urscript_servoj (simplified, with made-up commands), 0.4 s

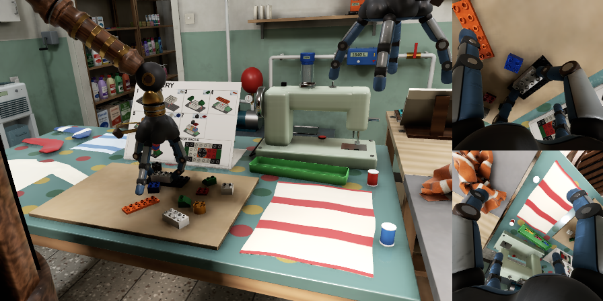R joints -40 47 84 97 -47 -99 -141, 648 -362 1102, 0 0 -100, 0 100 0, 195, tips 0 -110 179, 109 0 179, 0 109 179, -109 0 179. L joints 42 55 -129 76 57 -50 -19, 550 210 809, -1 0 -100, -20 98 0, 57, tips 0 38 177, 128 0 172, 0 -39 177, -115 0 177. Torso joints 677. Camera -168 -441 1225, 81 48 -35, 49 -87 -5
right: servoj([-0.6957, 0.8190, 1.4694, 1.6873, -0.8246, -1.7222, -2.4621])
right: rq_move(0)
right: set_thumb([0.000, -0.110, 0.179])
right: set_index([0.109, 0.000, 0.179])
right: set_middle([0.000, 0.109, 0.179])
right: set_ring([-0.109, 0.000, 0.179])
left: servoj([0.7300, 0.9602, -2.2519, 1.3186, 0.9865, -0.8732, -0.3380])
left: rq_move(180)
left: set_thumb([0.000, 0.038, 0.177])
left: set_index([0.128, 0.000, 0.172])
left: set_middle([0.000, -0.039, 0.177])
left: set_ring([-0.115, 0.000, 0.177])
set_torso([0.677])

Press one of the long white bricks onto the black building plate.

left: servoj([0.7111, 0.9520, -2.2393, 1.2805, 1.0199, -0.8732, -0.3754])
left: rq_move(199)
left: set_thumb([0.000, 0.019, 0.169])
left: set_index([0.130, 0.000, 0.171])
left: set_middle([0.000, -0.011, 0.164])
